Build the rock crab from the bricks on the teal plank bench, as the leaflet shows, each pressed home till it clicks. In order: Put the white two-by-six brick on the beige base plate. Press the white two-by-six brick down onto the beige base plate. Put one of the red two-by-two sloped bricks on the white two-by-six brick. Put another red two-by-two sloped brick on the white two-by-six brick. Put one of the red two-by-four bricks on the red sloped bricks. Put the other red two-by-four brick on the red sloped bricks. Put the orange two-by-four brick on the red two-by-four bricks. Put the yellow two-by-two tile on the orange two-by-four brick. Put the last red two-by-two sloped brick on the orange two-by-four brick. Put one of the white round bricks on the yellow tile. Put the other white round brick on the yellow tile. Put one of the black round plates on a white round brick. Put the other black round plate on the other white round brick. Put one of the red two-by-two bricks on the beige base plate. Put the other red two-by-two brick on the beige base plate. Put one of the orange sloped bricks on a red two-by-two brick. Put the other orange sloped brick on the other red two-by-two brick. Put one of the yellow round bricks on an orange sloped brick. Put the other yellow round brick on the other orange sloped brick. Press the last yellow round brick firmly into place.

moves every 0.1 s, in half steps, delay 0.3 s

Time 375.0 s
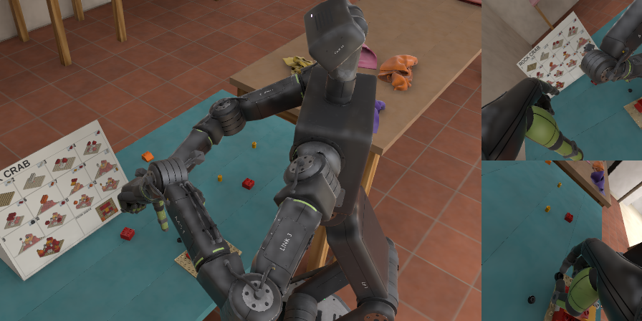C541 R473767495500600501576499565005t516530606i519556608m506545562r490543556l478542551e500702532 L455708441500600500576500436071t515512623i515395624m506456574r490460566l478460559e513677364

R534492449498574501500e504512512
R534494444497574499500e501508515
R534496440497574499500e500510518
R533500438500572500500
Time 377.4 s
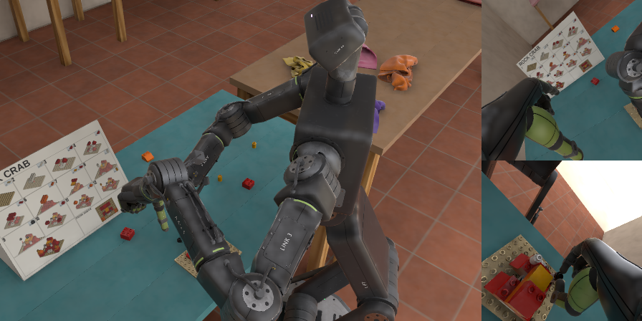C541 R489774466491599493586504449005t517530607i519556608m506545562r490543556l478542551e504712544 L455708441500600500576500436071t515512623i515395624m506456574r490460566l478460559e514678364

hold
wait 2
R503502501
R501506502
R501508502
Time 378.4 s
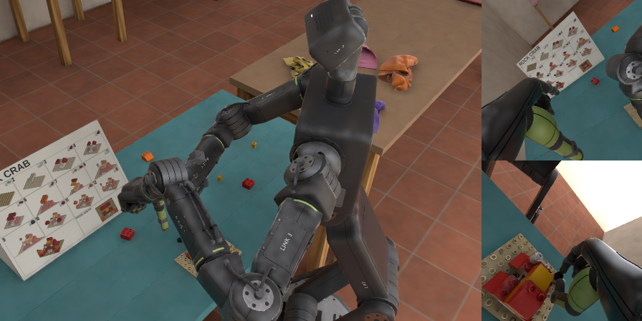C541 R489776466491599493586504449005t518530606i519556608m506545562r490543556l478542551e505713543 L455708441500600500576500436071t515512623i515395624m506456574r490460566l478460559e513678364

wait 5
Rt499502499i502493496
hold
hold
R503498501t499501500i500496498
Rt500501500i500499500
Rt500498500i499502500
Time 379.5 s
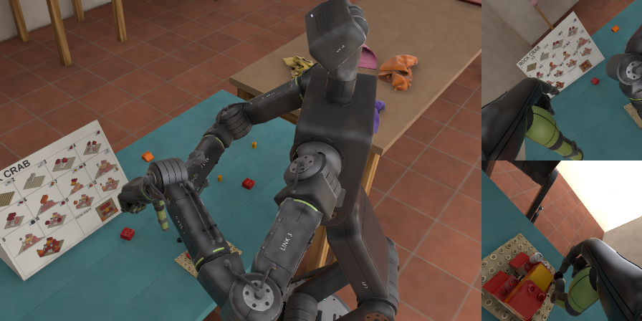C541 R489776466491599493586504449005t518530606i520556608m506545562r490543556l478542551e505713543 L455708441500600500576500436071t515512623i515395624m506456574r490460566l478460559e513678364

Rt500496500i499504500
Rt500492501i499511499m500499502r500499501l500499501
Rt500494500i499510499m500499506r500499502l501497503
Rt500501500r500498506l500499504
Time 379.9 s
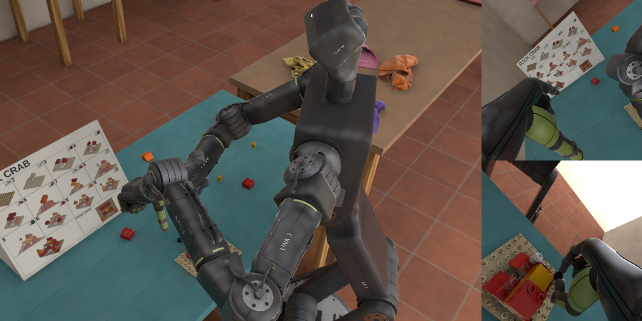C541 R489776465491599493586504449006t517530606i519557609m506545562r490543556l478542551e505713543 L455708441500600500576500436071t515512623i515395624m506456574r490460566l478460559e513678364

Ri499502500m500500506r500499504l501498504
Rm500500506l501499505
Rr501498503
Rm500500504r501498503l501500504
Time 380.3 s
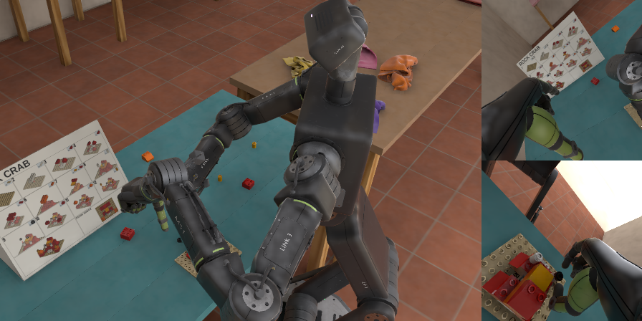C541 R489776465491599493586504449017t517524607i518567608m506544567r490541558l478540553e505713543 L455708441500600500576500436071t515512623i515395624m506456574r490460566l478460559e513678364

Rt500499500i500501500r500499503l500500502
R501490502t500498500
R502476504r500501501
R489466514502510499500r500501501
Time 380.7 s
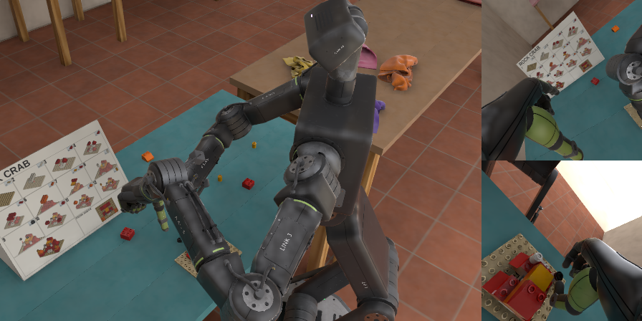C541 R489776465491599493586504449013t517527607i517567608m506544574r491539563l479539559e505713543 L455708441500600500576500436071t515512623i515395624m506456574r490460566l478460559e513678364

R470464534501526497500r500501501
R451468550500544496500r500500501
R442474562502560495500
R439482565503568494500
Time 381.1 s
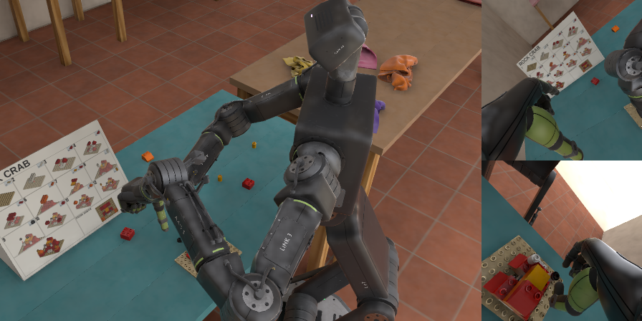C541 R487771468491599495583504444016t517526607i517568608m506544574r490540565l478539559e504710548 L455708441500600500576500436071t515512623i515395624m506456574r490460566l478460559e513678364

R438490563501570493500
R442506557499568494500
R451528553499564494500
R466548538499558494500
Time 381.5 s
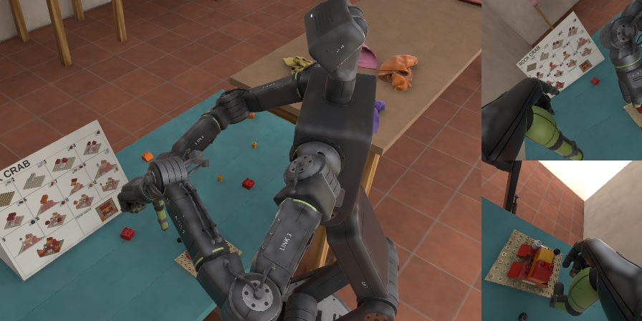C541 R476766479494600499556503417016t517525607i517568608m506544574r490540566l478539559e505709559 L455708441500600500576500436071t515512623i515395624m506456574r490460566l478460559e513678364

R483566520498548496500
R497562506499530498500
R503546501500512500500
R503524501
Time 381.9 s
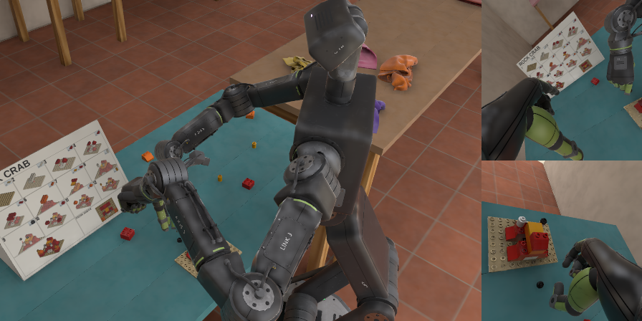C541 R464774491500600500505500400016t517525607i517568608m506544574r490540566l478539559e511714569 L455708441500600500576500436071t515512623i515395624m506456574r490460566l478460559e514677364

R503508501
hold
hold
hold
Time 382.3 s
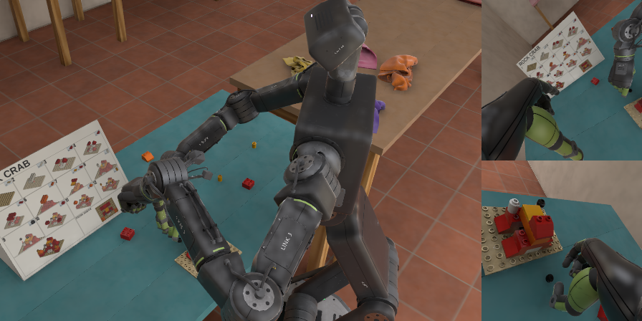C541 R464783491501600500496500400016t517525607i517568608m506544574r490540566l478539559e512717568 L455708441500600500576500436071t515512623i515395624m506456574r490460566l478460559e514677364

hold
R503500501
R504510500
R506522499501500502500
R504530500
R503536501
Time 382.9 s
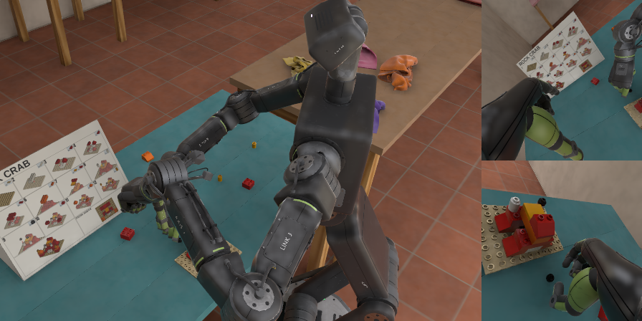C541 R464784491500600500496500400016t517525607i517568608m506544574r490540566l478539559e512717568 L455708441500600500576500436071t515512623i515395624m506456574r490460566l478460559e514677364

R503532501
R503520501
R503508501
hold
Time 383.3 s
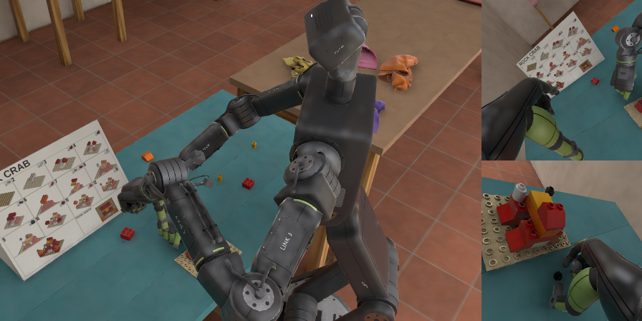C541 R464792491500600500496500400016t517525607i517568608m506544574r490540566l478539559e514720565 L455708441500600500576500436071t515512623i515395624m506456574r490460566l478460559e514677364

R504502503
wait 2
Ri499501501
hold
Rt500505500i500496501
R504498503
R504496503
R502496504t500502500i500495500
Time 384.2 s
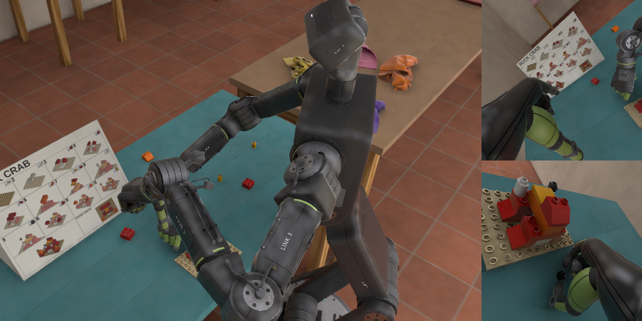C541 R464793490500600500496500400015t517525606i517568607m506544574r490540566l478539559e514721564 L455708441500600500576500436071t515512623i515395624m506456574r490460566l478460559e514677364

Rt500502500i500495500
Ri501495500
Rt500503500i500495500
Rt500503500i500497500
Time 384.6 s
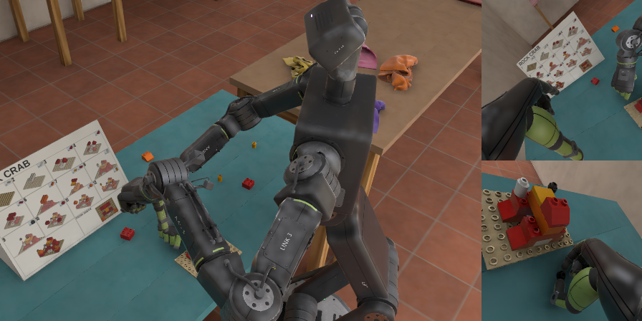C541 R464792491500600500496500400008t517530607i518563608m506544574r490540566l478539559e514721565 L455708441500600500576500436071t515512623i515395624m506456574r490460566l478460559e514677364

Rt500500499i500498499m500500499
Rt501502497i501497497m500500497r500501498l501501498
Rt501503498i501496497r500500497
Rt501505498i501495498m500500497l501501497
Rt500504499m500500497r500500497
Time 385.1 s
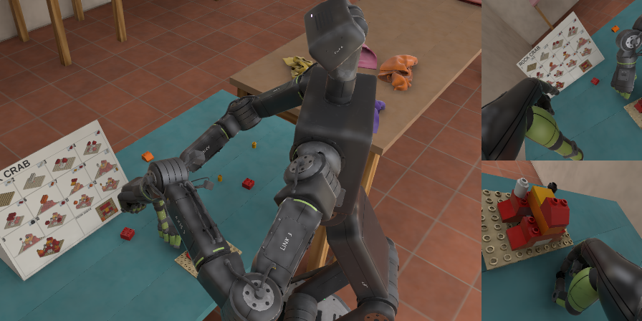C541 R464792491500600500496500400004t517532607i518559609m506544574r490540566l478539559e514720565 L455708441500600500576500436071t515512623i515395624m506456574r490460566l478460559e514677364

Rm500500497r500500497l500500498
Rm500500497r500500497l500500498
Rm500500497r500500497l500500498
hold
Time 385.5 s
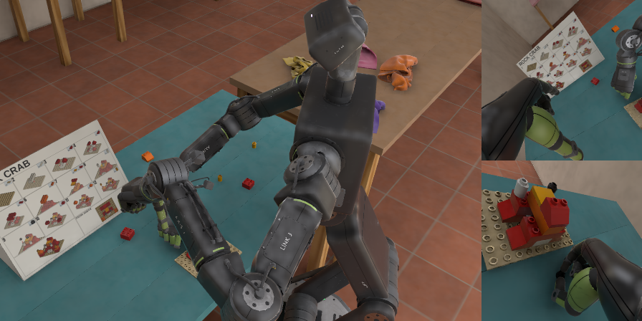C541 R464792491500600500496500400003t518533606i518559608m506544570r490540562l479540556e514720565 L455708441500600500576500436071t515512623i515395624m506456574r490460566l478460559e514677364

Rm500500497r500501497l500501498
hold
Rm500500497l500501498
Rm500501498r499501499
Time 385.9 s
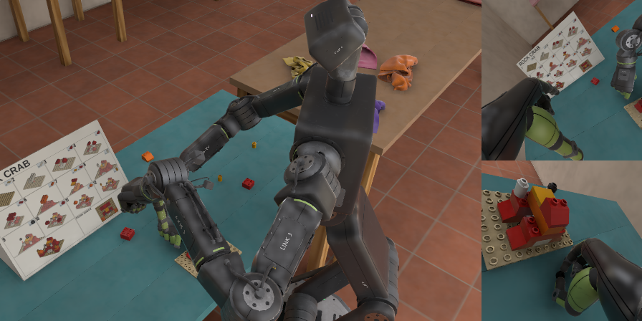C541 R464792491500600500496500400003t518533606i518559608m507544566r491540559l479540553e514720565 L455708441500600500576500436071t515512623i515395624m506456574r490460566l478460559e514677364

hold
hold
R503488501r500502499l500501499
R503472501
R501444502
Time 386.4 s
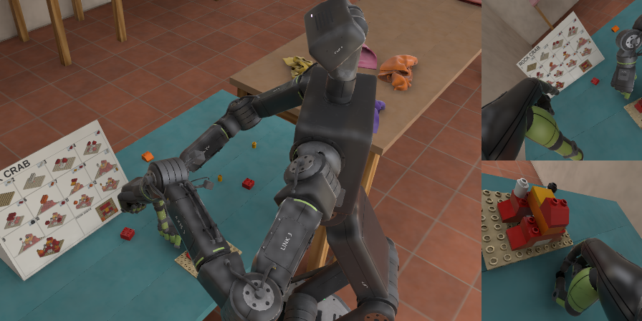C541 R464792491500600500496500400004t518533606i518559608m507545563r490541557l478541552e514720565 L455708441500600500576500436071t515512623i515395624m506456574r490460566l478460559e514677364

R504420500
R517406494502498499500
R536404486
R561424475502498499500
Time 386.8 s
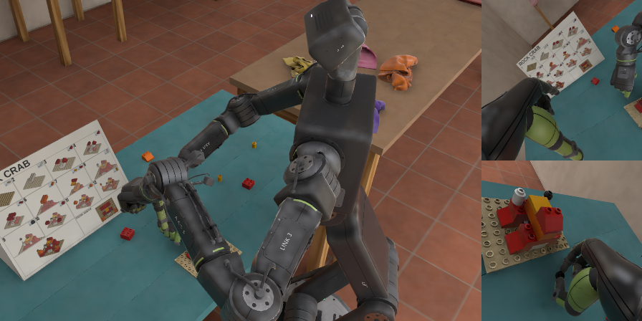C541 R464784491500600500496500400004t518533606i518559608m507545563r490543556l478542551e512716569 L455708441500600500576500436071t515512623i515395624m506456574r490460566l478460559e514677364

R585452465503498501500
R600478457503498501500
R603498456502498499500
R587516464
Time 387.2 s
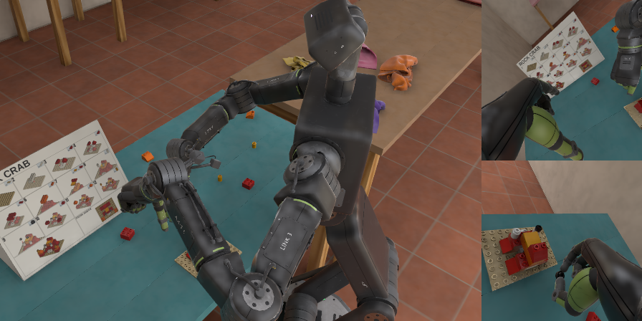C541 R472767487500600502497502400004t518533606i518559608m507545563r490543556l478542551e511710574 L455708441500600500576500436071t515512623i515395624m506456574r490460566l478460559e514677364

R563528474502498499500
R534532487
R514530497
R503518501
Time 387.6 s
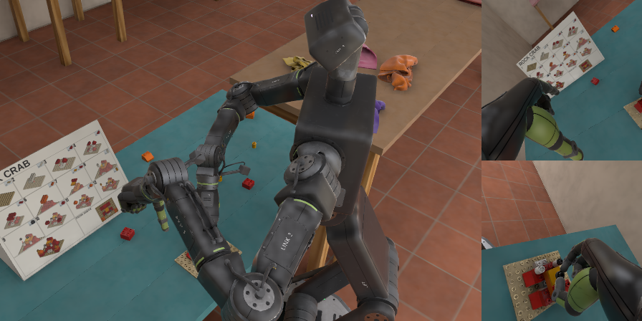C541 R492766478499600504498504400004t518533607i518559608m507545563r490543556l478542551e512713573 L455708441500600500576500436071t515512623i515395624m506456574r490460566l478460559e514677364

hold
hold
hold
hold
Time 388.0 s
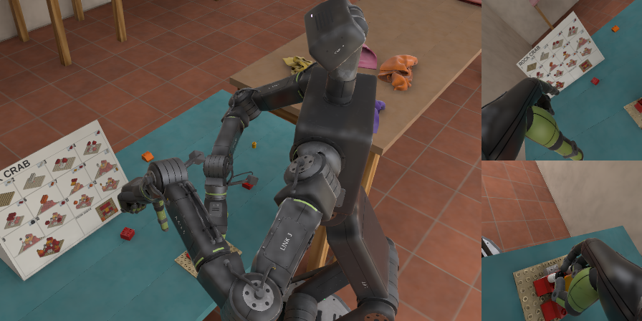C541 R496772476500600504499504400004t518533607i518559608m507545563r490543556l478542551e514717571 L455708441500600500576500436071t515512623i515395624m506456574r490460566l478460559e514678364

R502504504498500492500
R503510505498500483500
R504510503500500487500
R503508501499500494500
R500506500
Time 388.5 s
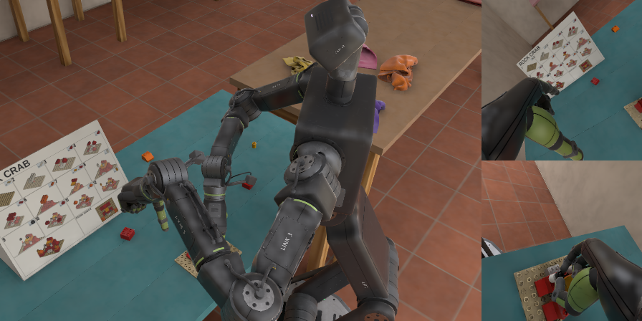C541 R497773477504600504499504400004t518533607i518559608m507545563r490543556l478542551e514717571 L455708441500600500576500436071t515512623i515395624m506456574r490460566l478460559e514677364

R499506498500500500500
R499508498
R499510498
hold
